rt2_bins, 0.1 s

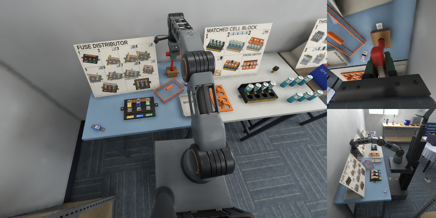R 670 58 152, -1 0 -100, 100 7 -1, 20. Base. Head -4 60. Camera 7 162 649, 50 -3 -87, -7 -100 0

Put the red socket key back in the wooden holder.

0 127 128 127 128 128 128 251 128 128 128 128 128
